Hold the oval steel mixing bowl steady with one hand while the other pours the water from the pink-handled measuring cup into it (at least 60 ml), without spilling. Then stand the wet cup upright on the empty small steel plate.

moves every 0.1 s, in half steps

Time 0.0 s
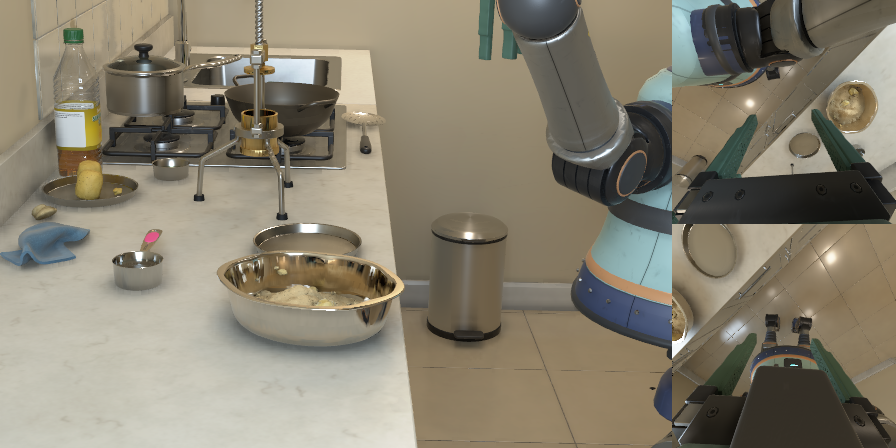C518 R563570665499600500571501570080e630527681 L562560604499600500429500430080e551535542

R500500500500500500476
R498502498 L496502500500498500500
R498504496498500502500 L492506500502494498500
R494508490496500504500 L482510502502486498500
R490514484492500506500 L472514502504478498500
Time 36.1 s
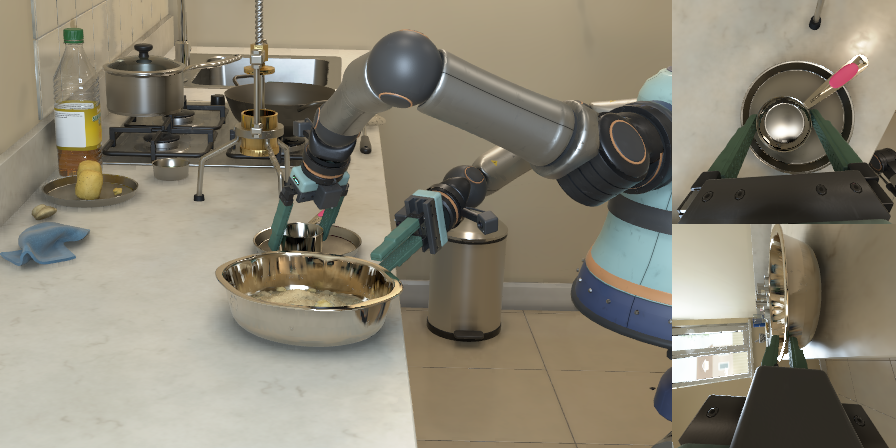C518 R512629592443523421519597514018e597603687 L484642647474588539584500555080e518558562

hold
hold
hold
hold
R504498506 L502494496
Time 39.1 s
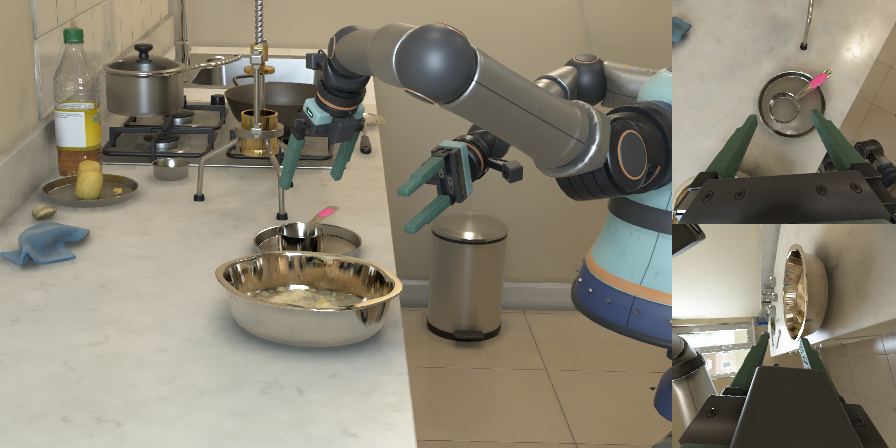C518 R522614606443523421519597514046e604587704 L488615640474588539583500555080e525554549

hold
hold
hold
hold
hold
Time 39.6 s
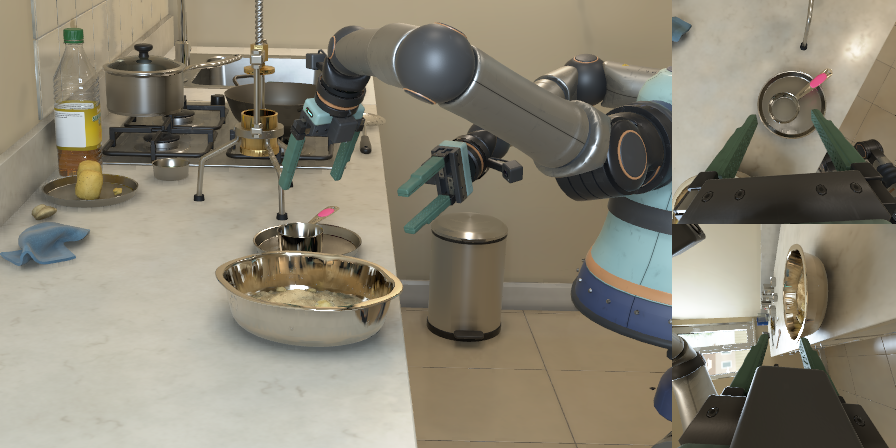C518 R523614606443523421519597514046e604587704 L488615640474588539583500555080e525554549

hold
hold
hold
hold
hold
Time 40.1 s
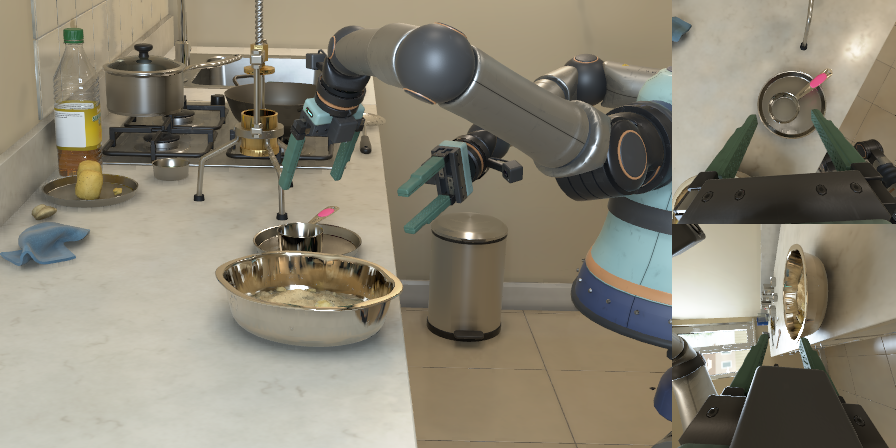C518 R522614606443523421519597514046e604587704 L488615640474588539583500555080e525554549

hold
hold
hold
hold
hold
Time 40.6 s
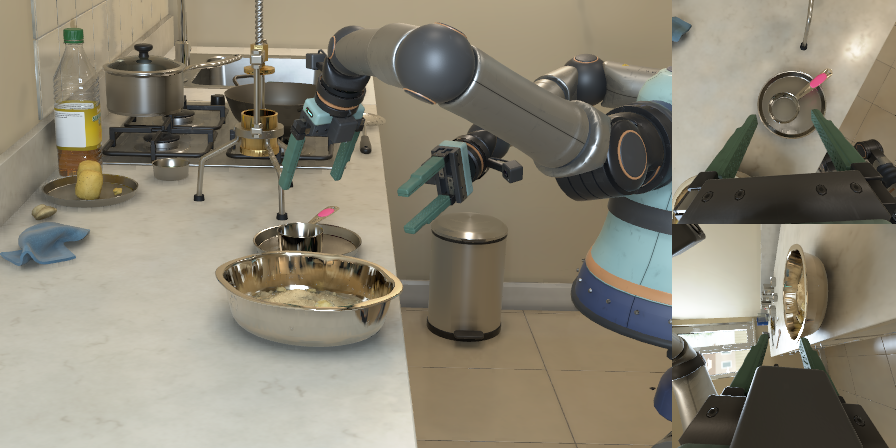C518 R522614606443523421519597514046e604587704 L488615640474588539583500555080e525554549

hold
hold
hold
hold
hold
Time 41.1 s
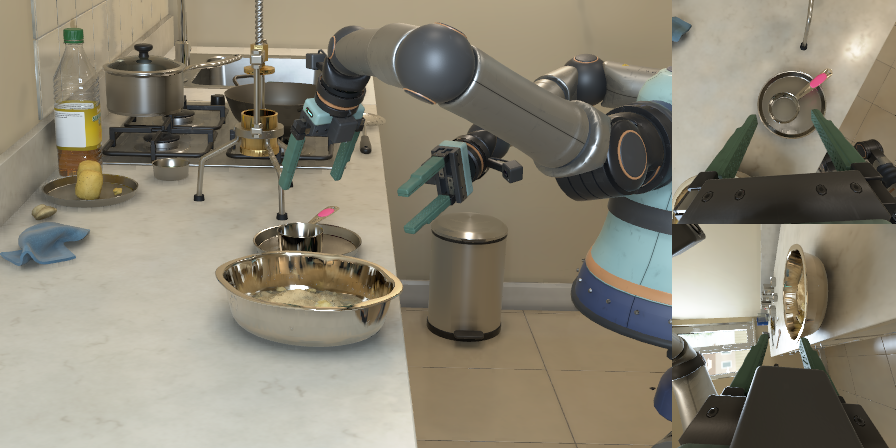C518 R522614606443523421519597514046e604587704 L488615640474588539583500555080e525554549

hold
hold
hold
hold
hold
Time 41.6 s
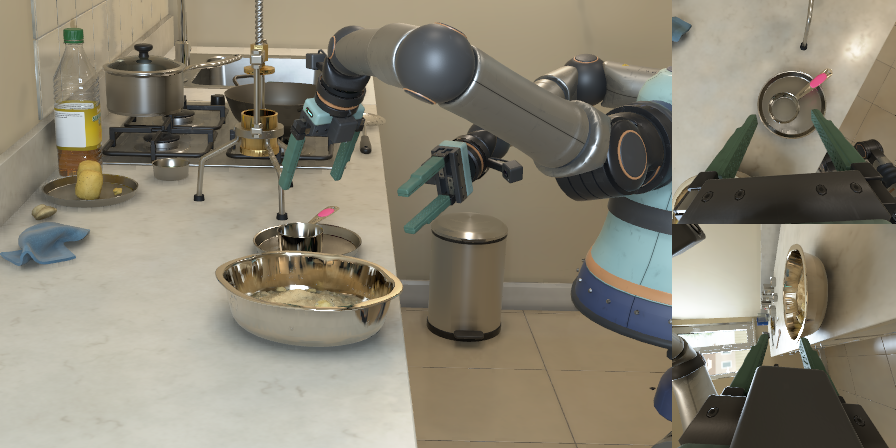C518 R522614606443523421519597514046e604587704 L488615640474588539583500555080e525554549

hold
hold
hold
hold
hold
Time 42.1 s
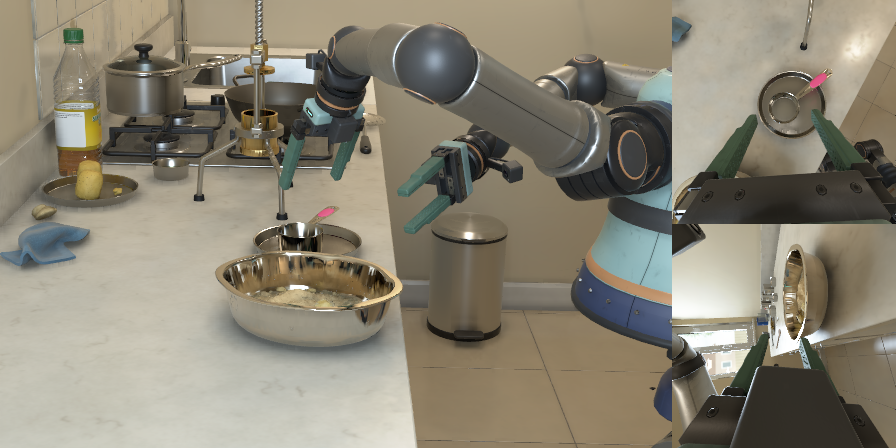C518 R522614606443523421519597514046e604587704 L488615640474588539583500555080e525554549

hold
hold
hold
hold
hold
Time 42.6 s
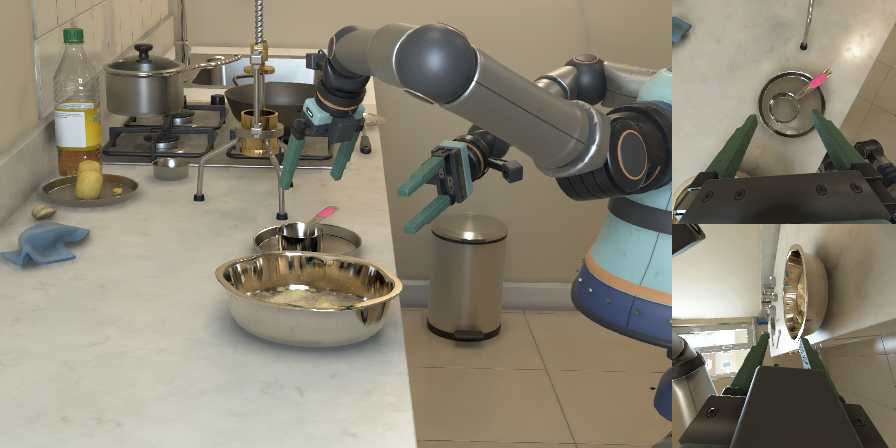C518 R522614606443523421519597514046e604587704 L488615640474588539583500555080e525554549

hold
hold
hold
hold
hold
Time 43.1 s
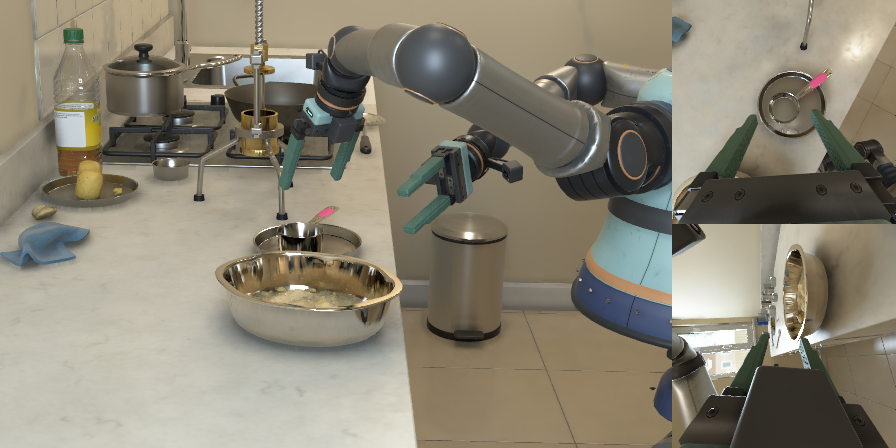C518 R522614606443523421519597514046e604587704 L488615640474588539583500555080e525554549

hold
hold
hold
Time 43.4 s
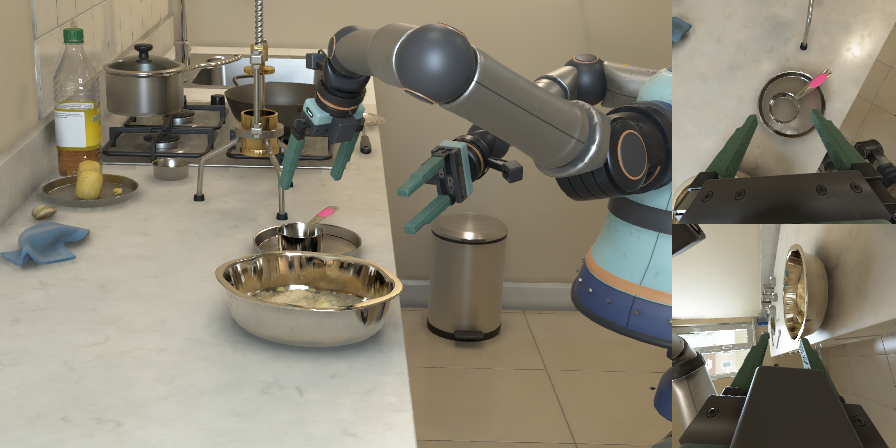C518 R522614606443523421519597514046e604587704 L488615640474588539583500555080e525554549

hold
hold
hold
hold
hold
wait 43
done
